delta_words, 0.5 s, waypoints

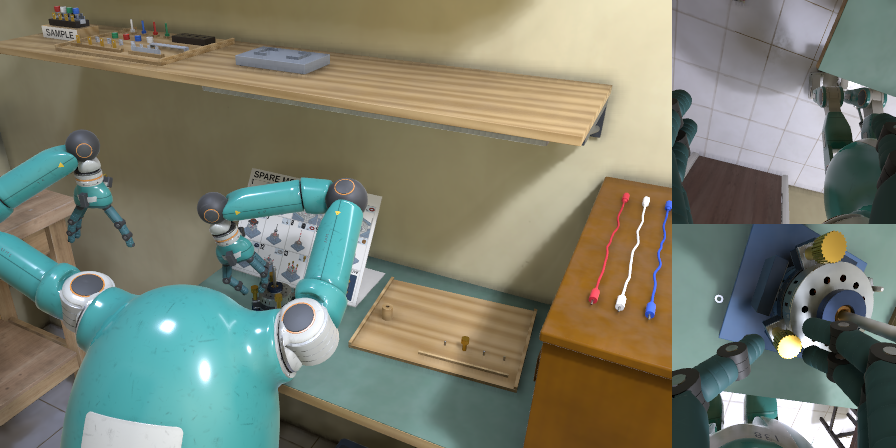R -204 835 1273, 30 95 8, 95 -30 -6, 27, tips 0 -23 146, 12 21 147, -12 21 146. L -565 720 1312, 0 100 0, 98 0 -22, 126, tips 0 75 145, 12 -74 147, -12 -74 147. Camera 1815, 0 46 89, 100 0 0

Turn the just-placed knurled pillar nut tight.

R right 1 near 2 tipnear 19 ccw 61 tipright 5 close 11t500506500i500495500m500495500 L right 0
